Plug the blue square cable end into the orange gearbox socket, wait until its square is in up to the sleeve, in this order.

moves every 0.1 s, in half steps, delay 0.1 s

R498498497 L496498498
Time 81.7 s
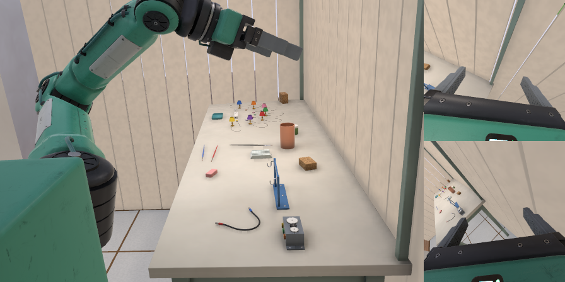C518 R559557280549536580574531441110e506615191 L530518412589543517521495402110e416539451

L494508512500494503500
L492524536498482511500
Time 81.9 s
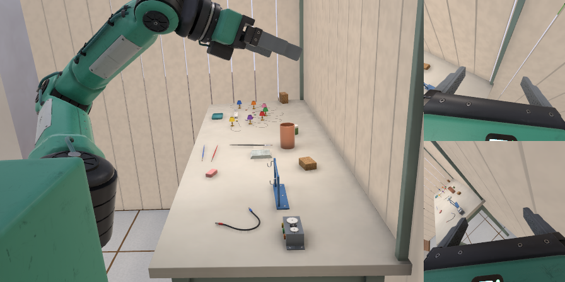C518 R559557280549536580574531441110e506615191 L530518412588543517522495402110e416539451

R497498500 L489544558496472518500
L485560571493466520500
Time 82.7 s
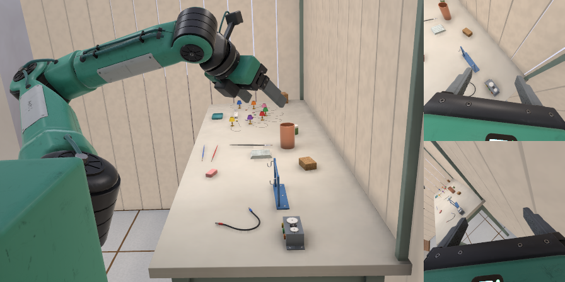C518 R559557280549536580574531441110e507614191 L525547441556569546566497425085e409530446

L481592562483462518500
L481594559482462516484
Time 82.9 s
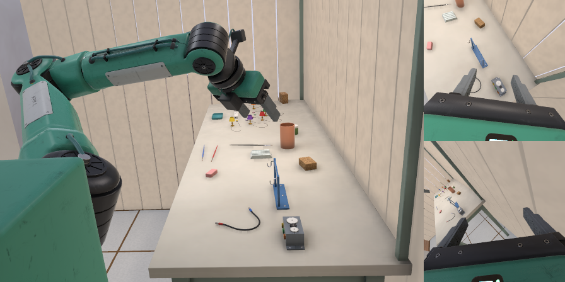C518 R559557280549536580574531441110e507614191 L524557448545575549576497435069e410528446

L483594555482464513500e528498511
L485596551481464512485e534506515
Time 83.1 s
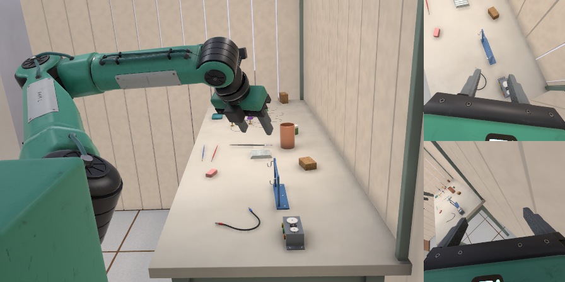C518 R559557280549536580574531441110e507614191 L522567454534580549584498446053e412527447

L484596549481462512500e535508516
L483598545480462510484
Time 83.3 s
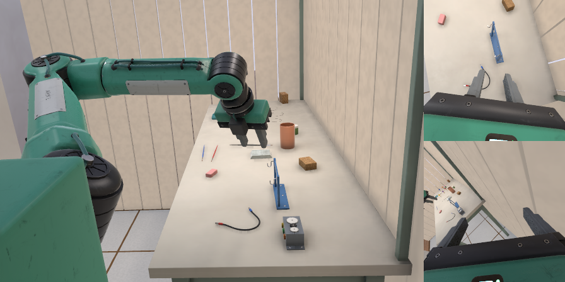C518 R559557280549536580574531441110e506614191 L521581461521586546592498461038e416528449

L486598538479462508500
L486600535478462507500
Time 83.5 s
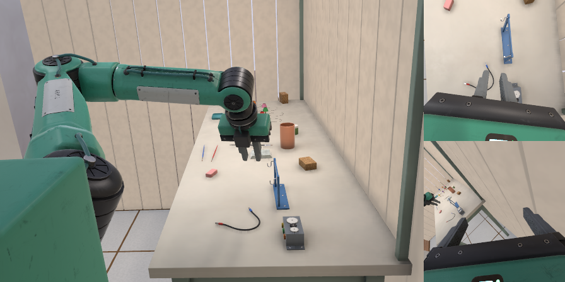C518 R559557280549536580574531441110e506614191 L520589464515589543596498470022e418528450

L488600531476462505500
L489596526478462504500
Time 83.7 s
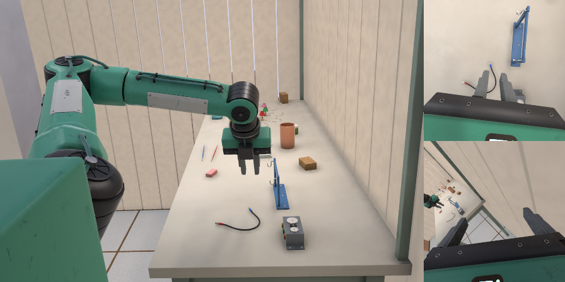C518 R559557280549536580574531441110e506614191 L518602469505594534599499488022e424530452

L490584517480466503500e534528515
L493572510482470499500
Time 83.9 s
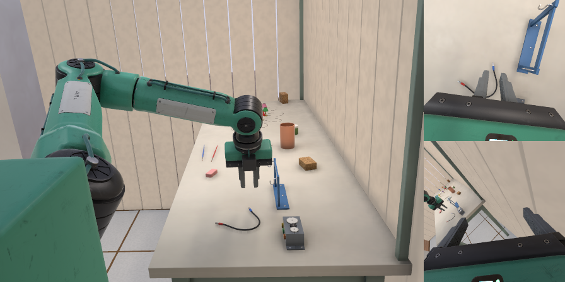C518 R559557280549536580574531441110e506614191 L518612471500596527600500501022e428532453

L495556504487478500500
L496540501494490499500
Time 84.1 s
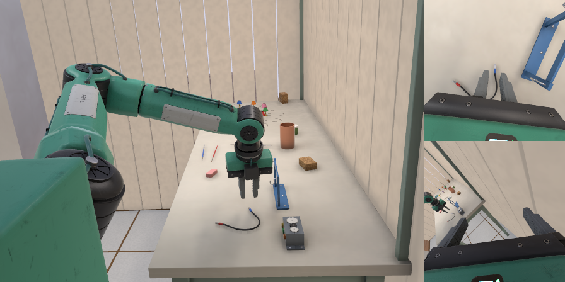C518 R559557280549536580574531441110e506614191 L517619472498598522600500510022e430534454

L499522498
L499508498
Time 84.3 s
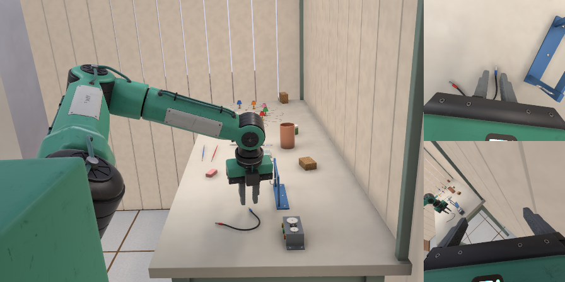C518 R559557280549536580574531441110e506614191 L517622472498598521599500511022e431535455

L497500500500500500500
hold
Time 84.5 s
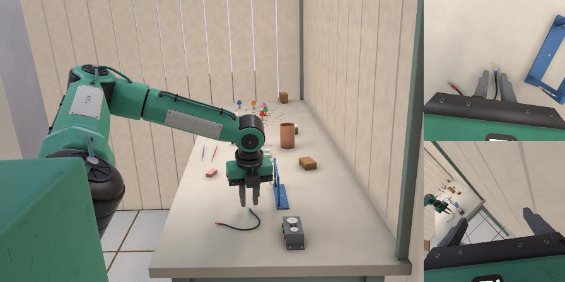C518 R559557280549536580574531441110e506614191 L517622472498598521599500511022e431535455

L499496498
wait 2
L498494497
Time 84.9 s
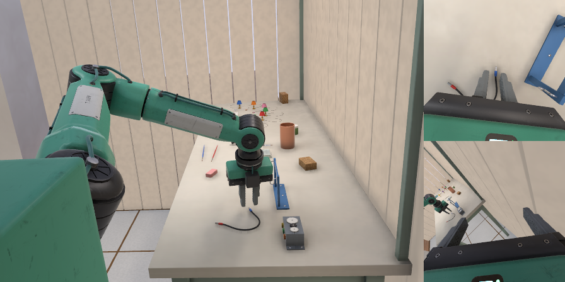C518 R559557280549536580574531441110e506614191 L517622472498598521599500511022e431535455

hold
L498494497
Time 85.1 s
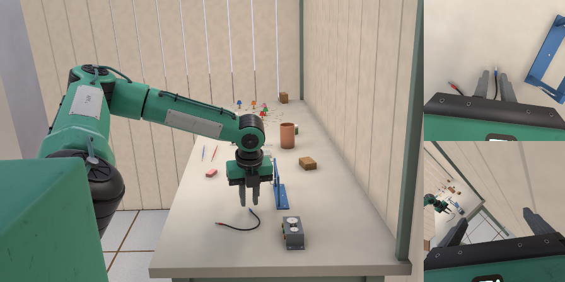C518 R559557280549536580574531441110e506614191 L517622472498598521599500511022e431535455

hold
hold
hold
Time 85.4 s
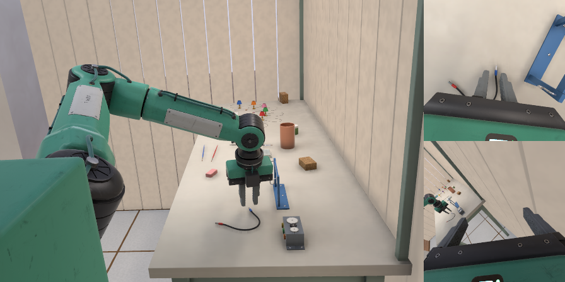C518 R559557280549536580574531441110e506614191 L517621471498598521599500511022e431535455

L497502500
L497506500500502500500
L499508498
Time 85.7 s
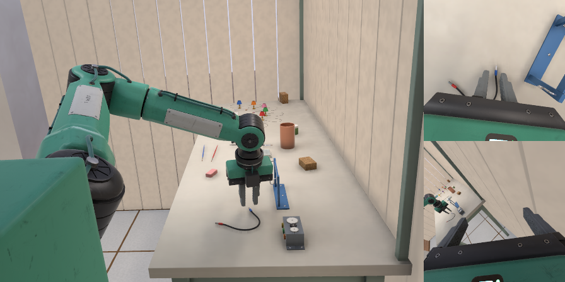C518 R559557280549536580574531441110e506614191 L517622472498598521599500511022e431535455

L500508497
L499508496500502500500
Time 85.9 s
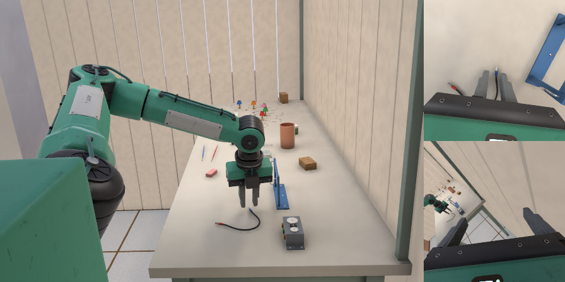C518 R559557280549536580574531441110e506614191 L517623472498598521600500510022e431535455

L498508497
L499508496500502500500
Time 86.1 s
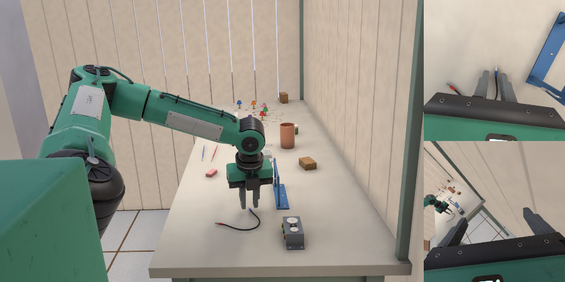C518 R559557280549536580574531441110e506614191 L518624471498598521600500509022e432535455

L500508497
L500508497
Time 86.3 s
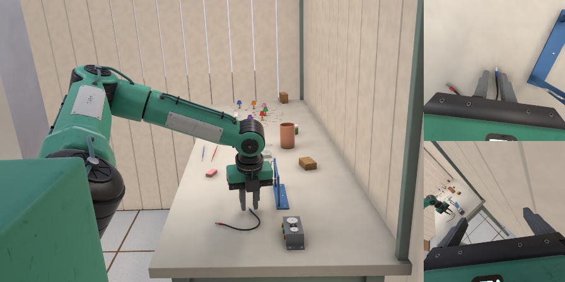C518 R559557280549536580574531441110e506614191 L518625471498598521600500509022e432535455

L499508496
L499508496
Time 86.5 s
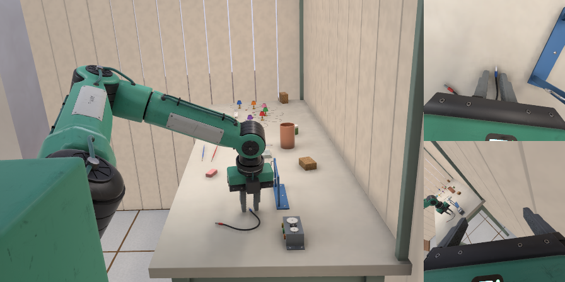C518 R559557280549536580574531441110e506614191 L518626471498598521600501509022e433535455

L499508496
L498508497
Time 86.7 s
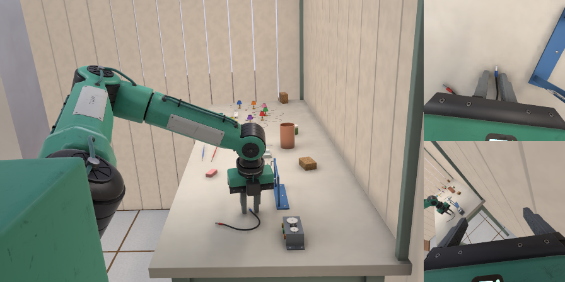C518 R559557280549536580574531441110e506614191 L518627471498598521600500509022e433536455

L499498498
hold
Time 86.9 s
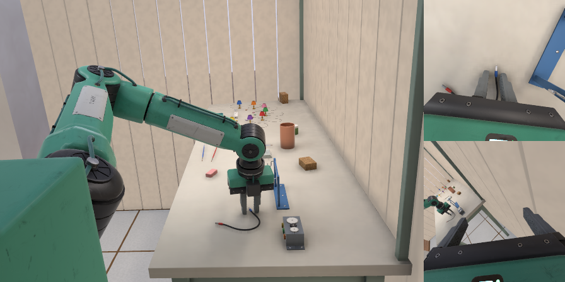C518 R559557280549536580574531441110e506614191 L518627471498598521600500509022e433536455

hold
L497498500
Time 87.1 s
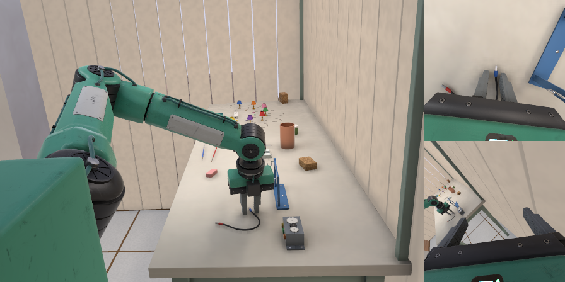C518 R559557280549536580574531441110e506614191 L518627471498598521600500509022e433536455

hold
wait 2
L497498502500502500496
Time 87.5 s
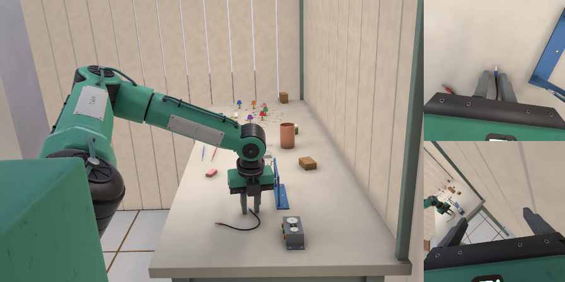C518 R559557280549536580574531441110e506614191 L518627471498598521600500508022e433536455

hold
L497498502502500499500
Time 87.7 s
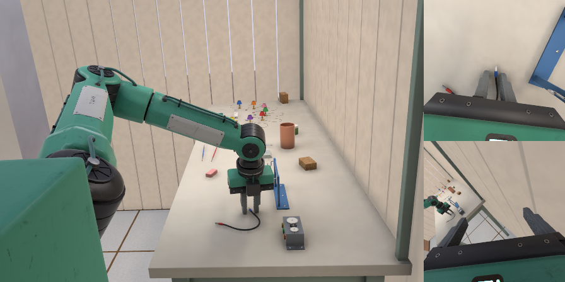C518 R559557280549536580574531441110e506614191 L518627471498598520600500508018e433535455

L497498500502498499496
hold
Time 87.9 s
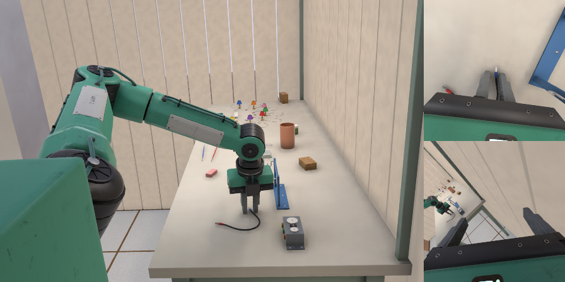C518 R559557280549536580574531441110e506614191 L518627471498598521600500508014e433535455

L499498498500500500496
hold
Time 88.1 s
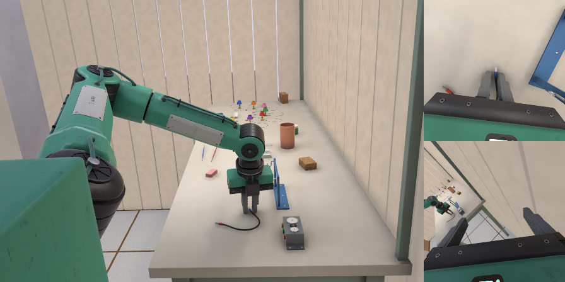C518 R559557280549536580574531441110e506614191 L518627471498598521600500508010e433535455

L499498498500500500497
hold
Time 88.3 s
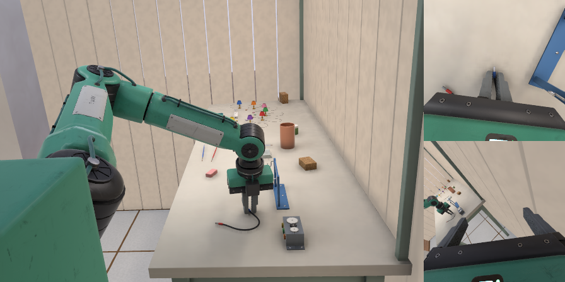C518 R559557280549536580574531441110e506614191 L518627471498598521600500508006e433535455

L499498498500500500497
hold
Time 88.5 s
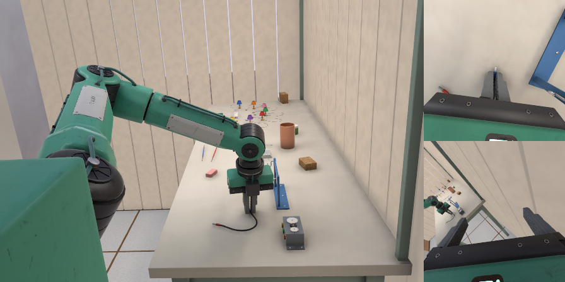C518 R559557280549536580574531441110e506614191 L518627471498598521600500508005e433535455

hold
L499498498500500500506
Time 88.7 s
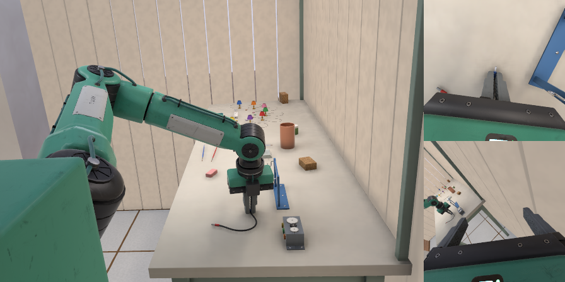C518 R559557280549536580574531441110e506614191 L518627471498598521600500508005e433535455

hold
hold
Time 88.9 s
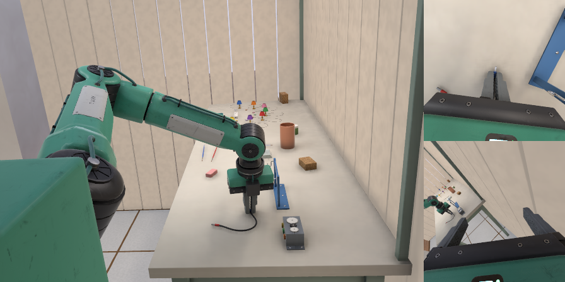C518 R559557280549536580574531441110e506614191 L518627471498598521600500508005e433535455

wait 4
L497500500
hold
hold
L496492498500500500490
L496482498500502500500
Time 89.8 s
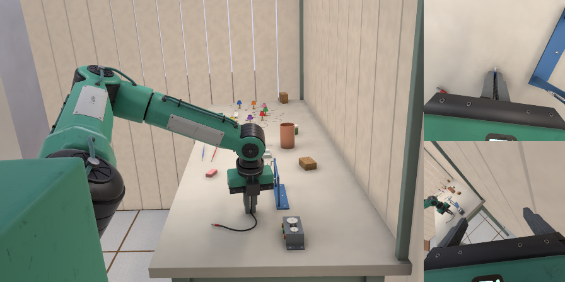C518 R559557280549536580574531441110e506614191 L518627471498598521600500508005e433535455

L498474494502510499500
L497474490502518499500
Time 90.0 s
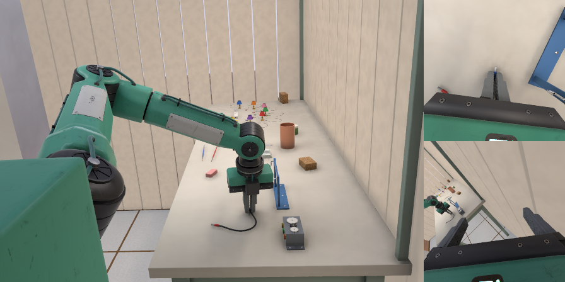C518 R559557280549536580574531441110e506614191 L518626471498598521600500508005e432535455

L496474485502528496500
L497474482504536495500
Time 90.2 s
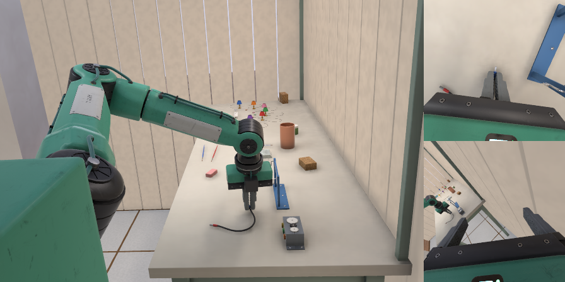C518 R559557280549536580574531441110e506614191 L517623470501598521600500499005e429533454

L496474475507544492500
L497476470510548493500
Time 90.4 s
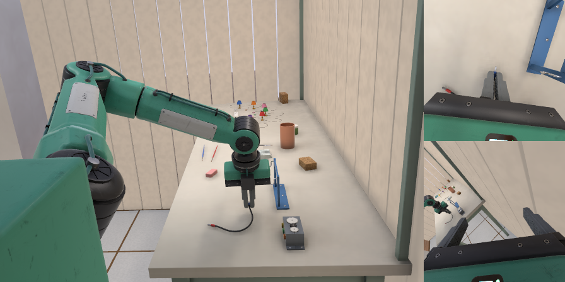C518 R559557280549536580574531441110e506614191 L517621469505597522599498489005e428532453

L495480464511550494500e469488488
L495484459510550500500e476492491
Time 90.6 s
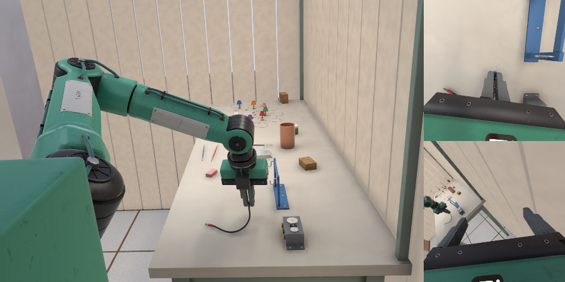C518 R559557280549536580574531441110e506614191 L517618465513596525594496467005e422529451

L493488458509550506500e487490492
L494492455510550510500e496490495
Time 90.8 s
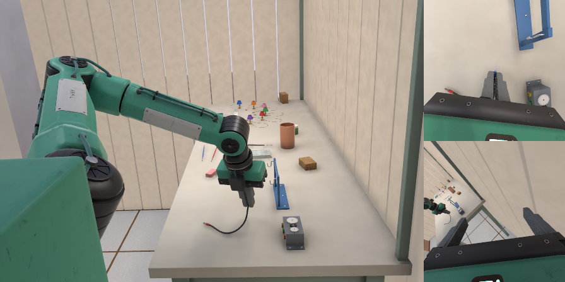C518 R559557280549536580574531441110e506614191 L517617462516595526589497455005e421529451

L494496452508548511500e502492499
L494500452507548512500e506494501
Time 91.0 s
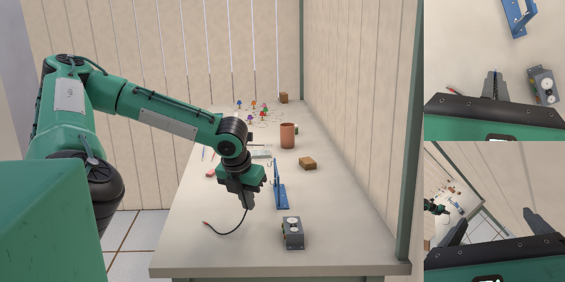C518 R559557280549536580574531441110e507615191 L516616457518595526579502439005e420528450

L497502452504550512500e508496501
L500506453504550512500e510496503
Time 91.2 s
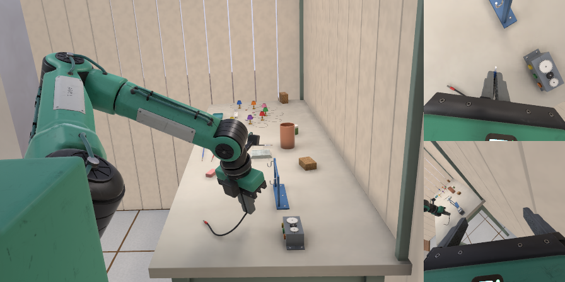C518 R559557280549536580574531441110e506614191 L516617451518595525564508423005e421526450

L505508454498550511500e514498505
L507510455493550508500e511504504
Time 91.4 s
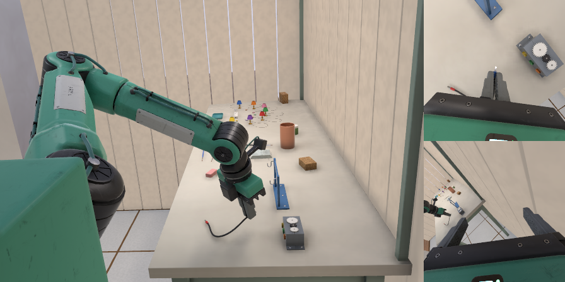C518 R559557280549536580574531441110e506614191 L516617447519595524552511415005e421526450

L511510457486550505500e508508504
L513512460485550504500e512512506
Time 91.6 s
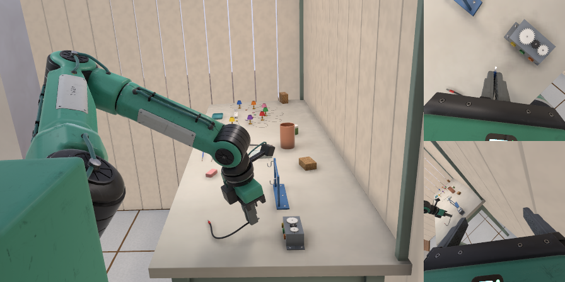C518 R559557280549536580574531441110e507614191 L517619442520597516531510405005e423527451

L516512468487546502500
L518512474488540501500
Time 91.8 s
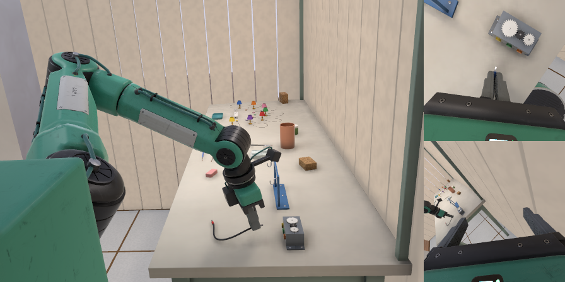C518 R559557280549536580574531441110e507614191 L518620439520597509518506402005e423527451

L516512481493532500500
L518510487496524501500
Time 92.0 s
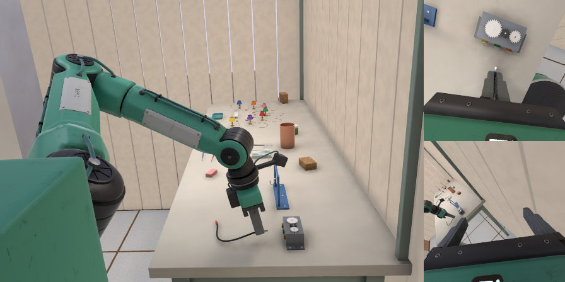C518 R559557280549536580574531441110e506614191 L520621436521598502503502400005e425529452

L517508490498514501500
L515506494
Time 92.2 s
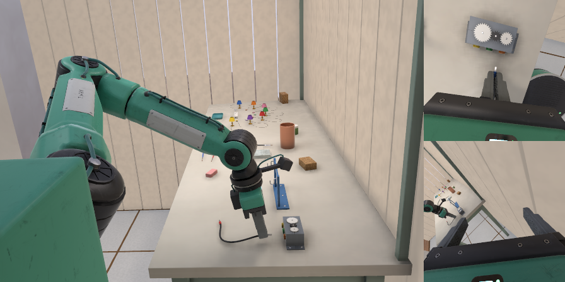C518 R559557280549536580574531441110e506614191 L522623435521598498493500400005e427530453

L509504496
hold
